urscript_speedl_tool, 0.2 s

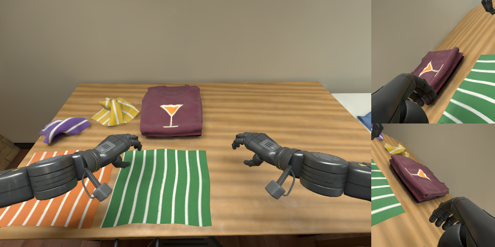R 190 459 254, -15 95 26, -48 -30 82, 45, tips 15 16 124, 21 77 125, 4 77 125, -13 77 122, -27 79 109. L -181 461 250, 14 96 26, -47 29 -83, 45, tips 15 -17 125, 21 -77 125, 4 -77 125, -13 -78 122, -28 -80 109. Base. Head 0 46. Camera 1374, 0 76 65, 100 0 0

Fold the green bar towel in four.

speedl(in_tool([0.008, -0.012, -0.006, -0.02, -0.01, 0.00]), a=5) # right
rq_move(134) # right
set_thumb([0.000, 0.000, 0.000]) # right
set_index([0.000, 0.000, 0.000]) # right
set_middle([0.000, 0.000, 0.000]) # right
set_ring([0.000, 0.000, 0.000]) # right
set_little([0.000, 0.000, 0.000]) # right
speedl(in_tool([0.000, 0.006, 0.001, 0.01, -0.01, 0.00]), a=5) # left
rq_move(135) # left
set_thumb([0.000, 0.000, 0.000]) # left
set_index([0.000, 0.000, 0.000]) # left
set_middle([0.000, 0.000, 0.000]) # left
set_ring([0.000, 0.000, 0.000]) # left
set_little([0.000, 0.000, 0.000]) # left
set_base([-0.239, -0.113, 0.00])
set_head([0.00, 0.00])
